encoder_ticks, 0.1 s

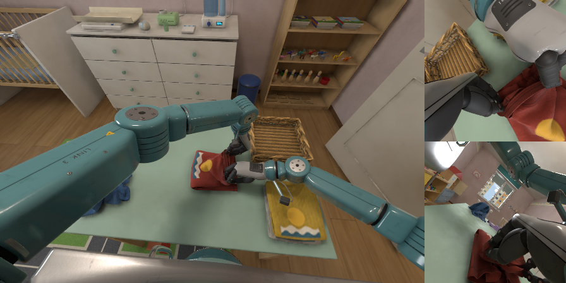R joints 37 40 -63 95 120 -35 -80, 388 -29 835, 0 56 -83, 14 82 55, 0, tips 14 33 124, 21 45 124, 4 45 124. L joints 78 -10 -95 45 75 -70 -24, 508 -31 835, 0 56 -83, -17 82 55, 0, tips 16 -41 125, 21 -55 125, 4 -51 126. Torso joints 326. Base. Camera 136 6 1374, 61 5 -79, 9 -100 0
2465,2500,1327,3123,3412,1647,1139,0,14,33,124,21,45,124,4,45,124,2934,1931,962,2555,2898,1248,1779,0,16,-41,125,21,-55,125,4,-51,126,326,0,0,2048

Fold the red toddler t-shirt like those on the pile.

2452,2494,1337,3111,3421,1639,1118,0,17,49,119,20,36,120,5,42,122,2929,1923,956,2544,2890,1253,1779,0,16,-58,118,20,-45,122,5,-44,122,326,0,0,2048
